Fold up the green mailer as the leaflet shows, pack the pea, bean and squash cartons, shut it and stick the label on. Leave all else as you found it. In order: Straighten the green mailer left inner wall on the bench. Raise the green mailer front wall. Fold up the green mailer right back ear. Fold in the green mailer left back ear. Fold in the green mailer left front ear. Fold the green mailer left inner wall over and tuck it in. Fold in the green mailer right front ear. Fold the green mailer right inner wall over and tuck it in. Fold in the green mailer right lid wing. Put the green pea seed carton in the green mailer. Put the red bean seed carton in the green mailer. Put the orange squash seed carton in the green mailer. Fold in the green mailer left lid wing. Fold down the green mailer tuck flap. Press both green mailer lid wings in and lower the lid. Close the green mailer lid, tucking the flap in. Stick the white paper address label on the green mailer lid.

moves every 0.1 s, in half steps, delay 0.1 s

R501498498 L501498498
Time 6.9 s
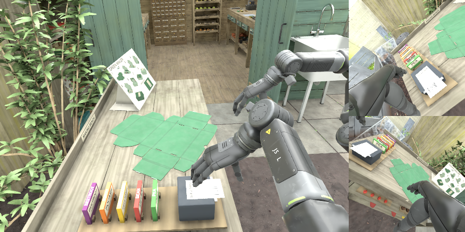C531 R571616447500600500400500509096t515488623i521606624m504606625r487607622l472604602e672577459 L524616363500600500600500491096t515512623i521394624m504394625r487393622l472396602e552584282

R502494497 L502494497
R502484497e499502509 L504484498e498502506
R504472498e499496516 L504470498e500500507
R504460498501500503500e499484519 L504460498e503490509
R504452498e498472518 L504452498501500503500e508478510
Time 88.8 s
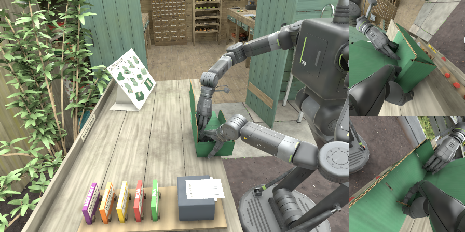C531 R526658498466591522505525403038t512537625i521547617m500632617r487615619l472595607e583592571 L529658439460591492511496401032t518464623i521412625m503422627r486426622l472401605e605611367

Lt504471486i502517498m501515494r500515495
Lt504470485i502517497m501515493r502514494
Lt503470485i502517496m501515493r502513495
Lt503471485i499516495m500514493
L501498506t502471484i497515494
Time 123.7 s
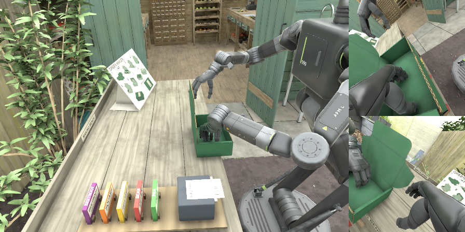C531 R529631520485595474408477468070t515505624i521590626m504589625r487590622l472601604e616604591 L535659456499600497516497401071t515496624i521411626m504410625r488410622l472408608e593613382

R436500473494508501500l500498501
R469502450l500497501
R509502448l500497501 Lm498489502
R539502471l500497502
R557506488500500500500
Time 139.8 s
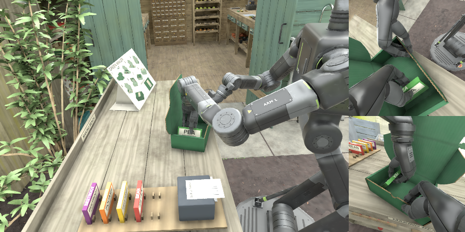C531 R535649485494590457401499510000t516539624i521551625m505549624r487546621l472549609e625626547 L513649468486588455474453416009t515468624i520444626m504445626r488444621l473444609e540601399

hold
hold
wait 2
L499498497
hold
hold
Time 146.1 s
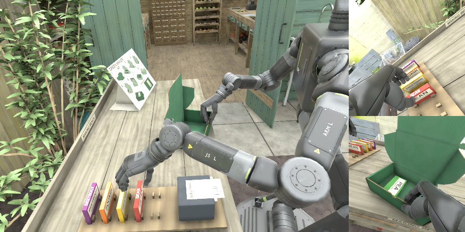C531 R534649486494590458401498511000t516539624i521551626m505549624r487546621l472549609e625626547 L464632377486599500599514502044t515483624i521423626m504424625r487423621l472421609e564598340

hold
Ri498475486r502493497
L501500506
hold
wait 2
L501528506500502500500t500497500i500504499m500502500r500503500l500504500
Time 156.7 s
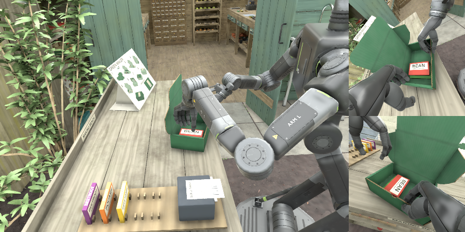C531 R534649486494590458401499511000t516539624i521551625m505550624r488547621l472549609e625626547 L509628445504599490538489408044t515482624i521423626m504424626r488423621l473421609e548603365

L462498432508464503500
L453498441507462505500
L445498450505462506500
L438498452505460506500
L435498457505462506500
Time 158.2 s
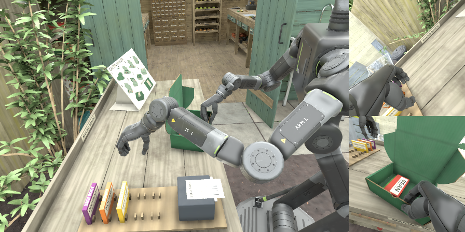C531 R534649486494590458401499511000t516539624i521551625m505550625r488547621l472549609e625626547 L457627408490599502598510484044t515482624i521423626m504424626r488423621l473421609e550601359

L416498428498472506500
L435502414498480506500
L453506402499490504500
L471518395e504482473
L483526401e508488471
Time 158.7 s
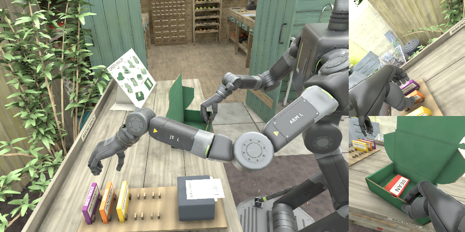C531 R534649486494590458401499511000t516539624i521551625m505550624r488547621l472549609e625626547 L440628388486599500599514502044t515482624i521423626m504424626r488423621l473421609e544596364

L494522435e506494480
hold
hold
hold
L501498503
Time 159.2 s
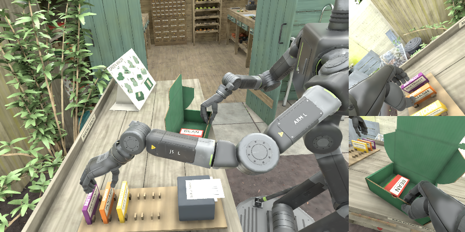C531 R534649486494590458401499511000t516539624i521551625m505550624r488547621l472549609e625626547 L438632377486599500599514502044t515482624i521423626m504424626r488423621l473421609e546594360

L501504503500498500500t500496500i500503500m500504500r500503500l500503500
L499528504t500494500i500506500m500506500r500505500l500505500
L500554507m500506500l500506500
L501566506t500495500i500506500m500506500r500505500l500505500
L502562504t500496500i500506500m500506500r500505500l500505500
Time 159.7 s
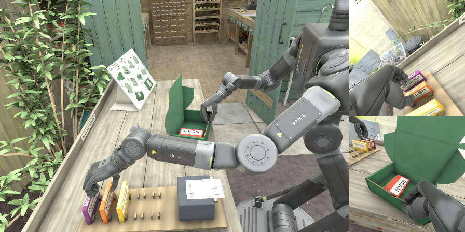C531 R534649486494590458401499511000t516539624i521551625m505550624r488547621l472549609e625626547 L438639377486599500599514502033t515477624i521429626m504430626r488428621l473427609e546596362

L501538503t500496500i500506500m500506500r500505500l500505500
L502514501t500496500i500506500m500506500r500505500l500505500
Lt500496500i500506500m500506500r500505500l500505500
Lt500495500i500506500m500506500r500505500l500505500
Lt500495500i500506500m500506500r500505500l500505500
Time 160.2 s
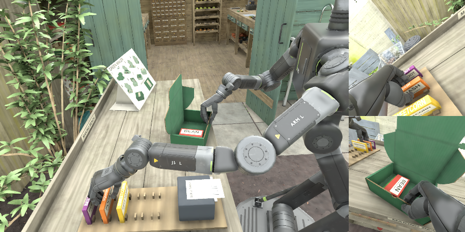C531 R534649486494590458401499511000t516539624i521551625m505550624r488547621l472549609e625626547 L438646377486599500599514502017t515471625i521439626m504439626r488436622l473434609e546599364

Lt500495500i500506500m500506500r500505500l500505500
Lt499500500i500506500m500501499r500505500l500505500
Lt500496499i500502499m500502499r500507500l500507500
Lt500491497i500503498m500503498r500508500l500507500
Ri497476487m499493496 Lt501486496i499504498r500503499
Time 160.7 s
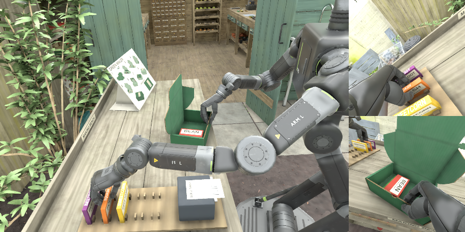C531 R534649486494590458401499511000t516539624i521551625m505550624r488547621l472549609e625626547 L438646377486599500599514502011t515470625i521444626m504443626r488444622l472443609e546599364

Lt501485496i499505498m500503499r500502499l500501500
Rt502535481m500494497 Lr500503499l501501500
Rm501497499 Lt501487496r500502499
Lr500503499l501502499
Ri496477488m501495499
Ll500502499
Rm500494497
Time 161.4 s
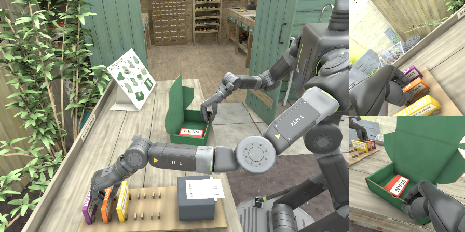C531 R535649486494590458401499511000t516539624i522552626m504550625r488547621l472549609e625626547 L438646377486599500599514502010t515469625i521444625m504444626r487444622l472445609e546599364

L501498503
hold
Rm501496498
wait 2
Rm501494497 L501472503
L501444506
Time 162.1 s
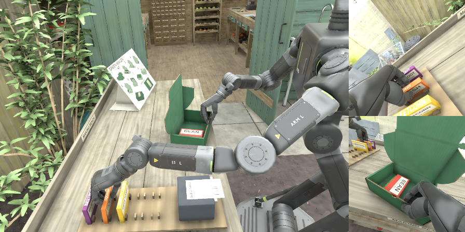C531 R535649486494590458401499511000t516539624i522552626m504550625r488547621l472549609e625626547 L438646378486599500599514502010t515469625i520444625m504444626r487444622l472445609e546599364

L498414520i500504499m500502499r501504498l501501500
L500408539500500500500
Rm500493496 L515420563498506499500
L536446578499514497500t499488496i500507497r500501500
L559466577499524494500
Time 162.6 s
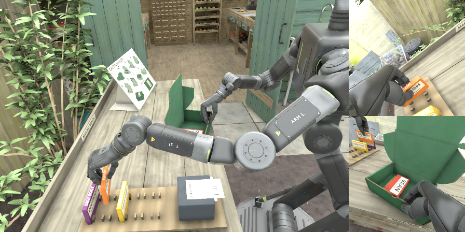C531 R534649486494590458401499511000t516539624i522552626m504550625r488547621l472549609e625626547 L439628385486599500599514501010t517468624i521442626m504444626r487446621l473446609e544595363

Rm501494497 L572478564500532493500e521506466
L577484553498538492500t498489497r501503499
L574490544498540492500
L572490540498540492500
L569492538498540492500
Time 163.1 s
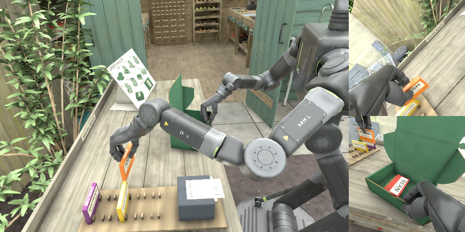C531 R535649486494590458401499511000t516539624i522552626m505550625r488547621l472549609e625626547 L456623401491600502596509474010t516468624i521443625m504444626r488446622l473446609e549597356

Rt501535481i496476487m500493496 L569492538497540491500
L568494539497540491500
L566494538497540491500
L562494538496538492500
L562494540495540494500
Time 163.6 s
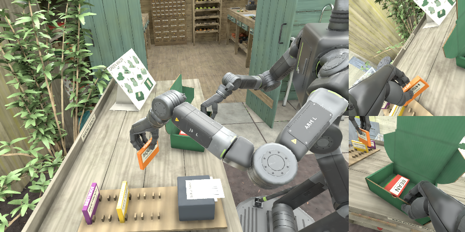C531 R535649486494590458401499511000t516539624i522552626m504550625r488547621l472549609e625626547 L473621410498600501582502443010t516468624i521443625m504444626r488446622l473446609e552596351

L562496540495540494500
L561496542493540493500
L558496543493538493500
L558496547493538493500
L555496547492538494500
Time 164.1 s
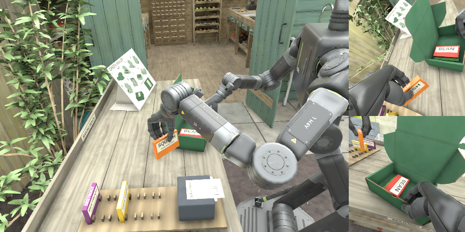C531 R535649486494590458401499511000t516539624i522552626m504550625r488547621l472549609e625626547 L489621420503600495558494419010t516468624i521443625m504444626r488446622l473446609e552596351

L554496552492538494500t497488496
L552496555491538496500
L548498560489538495500
L547498566488540496500
L539498573489538498500
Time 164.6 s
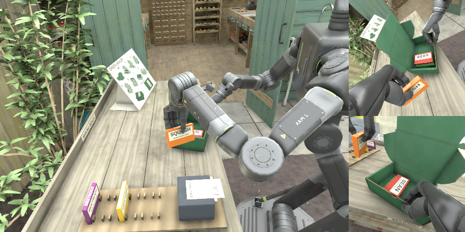C531 R535649486494590458401499511000t516539624i522552626m504550625r488547621l472549609e625626547 L502620432504599485528485405009t516468624i521443625m504444626r488446622l473446609e547597359

L534500582489536498500
L530504594487534498500
L528508604486534500500
L528512611483534500500
L526520610482534502500
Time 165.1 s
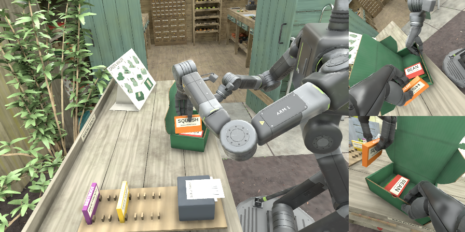C531 R535649486494590458401499511000t516539624i522552626m504550625r488547621l472549609e625626547 L511621453499597474497474404009t516468624i521443625m504444626r488446622l473446609e539596379

L521540590479530505500
Ri497475486 L515558566478524507500
L510572538482516505500
L505574521488508504500i500506498r500504498
L502566508492504502500
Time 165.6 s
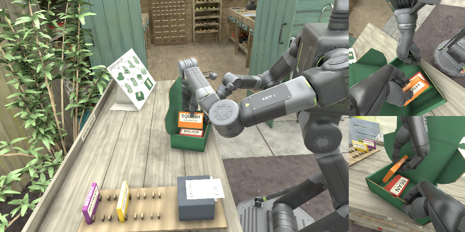C531 R535649486494590457401499511000t516539624i521552625m504550625r488547621l472549609e625626547 L515632473488590458476457413009t516468624i521443625m504444626r488446622l473446609e537594403

L501546503496502502500
L502526501499500502500
hold
hold
hold
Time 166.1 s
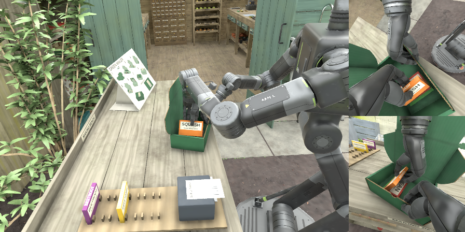C531 R534649486494590457401499511000t516539624i521552625m504550625r488547621l472549609e625626547 L515643475487588455475453415010t515468624i521443625m504444626r487446622l473446609e539598406

L499496497t499494499i500503500m500501500r500502499
Lt501500500i500500501m500501500r500501500
L501496498t500501500i500499500m500499500r500499500l500499500
L503498499503500499500t500501500i500498499m500498500r500498500l500498500
L503500502t500501499i500498499m500497499r500497500l500497500
L501502506503500499500t500502500i500497500m500497500r500497500l500496500
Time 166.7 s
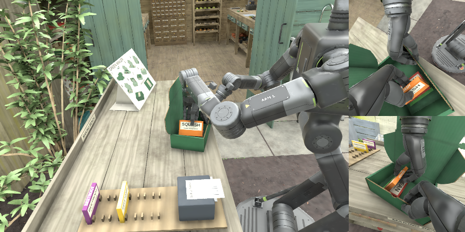C531 R535649486494590457401499511000t516539624i521552625m504550625r488547621l472549609e625626547 L515642475487588455475453415013t515470625i521442626m504443626r487444622l473445609e539598406

L502506508t500507500i500491500m500489500r501491499l499490500
L503510509503500499500t500510500i500488500m500487500r501486500l500488500
L503512509t500506500r500488500
L503514509503500499500r500492500l500490500
L504516508503500499500
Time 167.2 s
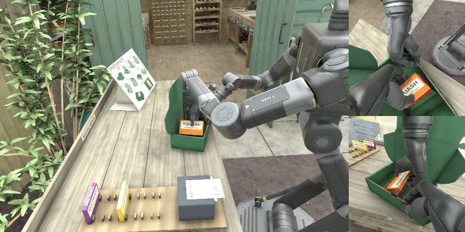C531 R534649486494590457401499511000t516539624i521552625m504550625r488547621l472549609e625626547 L516644477487589457475455414034t515479624i522429625m504429625r488430622l473432609e540599407

L504518508503500499500r500499500
L503518509503500499500
L503516509503500499500
Rt500534482 L504508512503500499500
L504502515503500499500
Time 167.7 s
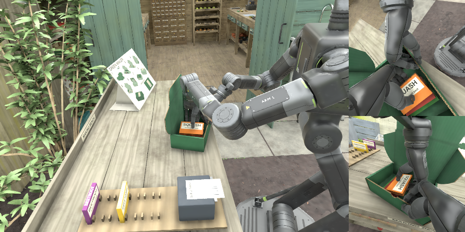C531 R534649486494590457401499511000t516539624i521552625m504550625r488547621l472549609e625626547 L516649480488590459475457413036t515479624i522428625m504428625r487427622l473425609e541601408

L506496516503500499500
L505486513504500501500i499500500
L505460511508498498500
L505434506514494497500e487482484
L502430494517482497500
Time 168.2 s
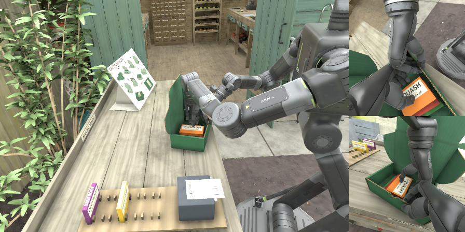C531 R534649486494590457401498511000t516539624i521552625m504550625r488547621l472549609e625626547 L517647483489592462475460412036t515479624i521428625m504428625r487427622l473425609e541601410

L500446478517470497500
L498464467517464497500
L494472462517464497500
L491476453517466497500
L489480446518466498500
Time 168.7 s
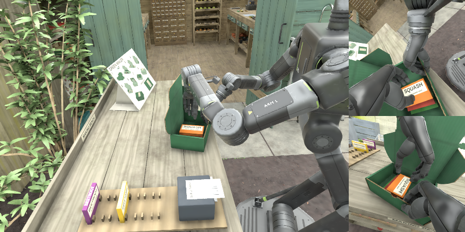C531 R534649486494590457401499511000t516539624i521552625m504550625r488547621l472549609e625626547 L517634479498597475497475403036t515479624i521428625m504428625r487427622l473425609e540601398

L487480435518464498500
L484482428521464498500
L485484424521466498500
L483486423521468498500
L482488424520468499500
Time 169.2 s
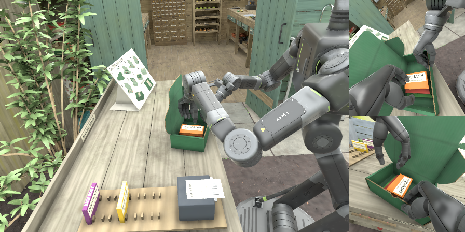C531 R534649486494590457401499511000t516539624i521552625m504550625r488547621l472549609e625626547 L514630464505600492526491404036t515479624i521428625m504428625r487427622l473425609e546606377

L481492426520466499500
L483494433519466501500
L483496440519466501500
L477498445517466500500
L469502447516464501500
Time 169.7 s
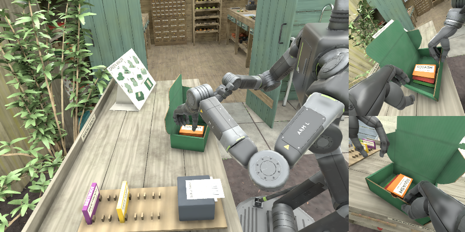C531 R534649486494590458401499511000t516539624i521552625m504550625r488547621l472549609e625626547 L510628446505599512553508415036t515479624i521428625m504428625r487427622l473425609e557608357

L461502451516464501500
L456504455518464502500
L451506459518464502500
L453508465515466503500
L470504480509478501500
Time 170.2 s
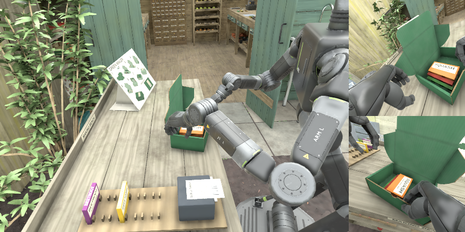C531 R535649486494590458401499511000t516539624i521552625m504550625r488547621l472549609e625626547 L499629435497596527576520438036t515479624i521428625m504428625r487427622l473425609e566609348

L487500494
hold
hold
hold
hold
L473500515502494501500
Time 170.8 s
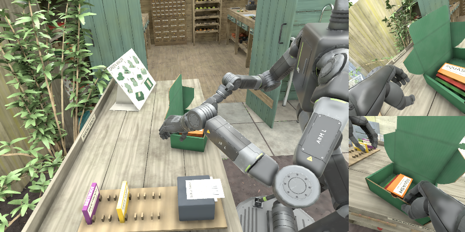C531 R535649486494590458401499511000t516539624i521552625m504550625r488547621l472549609e625626547 L495629432494595531581523446036t515479624i521428625m504428625r487427622l473425609e567611347

L445500527504490501500
L437502535504492501500
L453502536
Rr500498499 L485500546
L515498552
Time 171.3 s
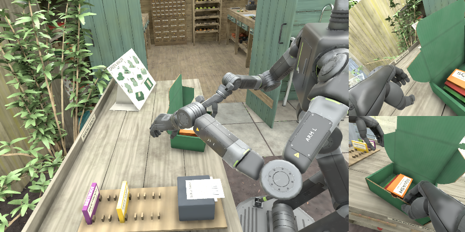C531 R535649486494590458401499511000t516539624i521551625m504550625r488547621l472549609e625626547 L485630438492594533584524451036t515479624i521428625m504428625r487427622l473425609e561613357

L541500533
L554502506
L561506489
L562506492i501500500
L558504508i501502500
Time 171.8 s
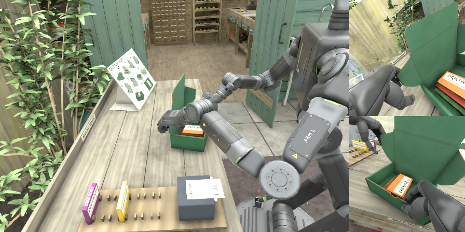C531 R535649486494590458401499511000t516539624i521552625m504550625r487547621l472549609e625626547 L494630443492594533584524451037t515479624i520426626m504428625r487427622l473425609e564616357

L553502529
L539496549i501505499
L524492560
L508490566
L506492562
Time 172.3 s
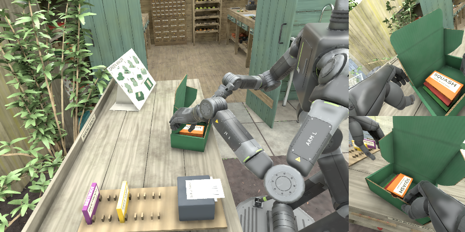C531 R535649486494590458401499511000t516539624i521551625m504550625r487547621l472549609e625626547 L505630450491594532584524452036t515479624i521428625m504428625r487427622l473425609e567620360

L527490531
L550482498i501499501
L544454496503500499500i501498501
L522426518504498498500i500498501
L500406542505498496500i500498500
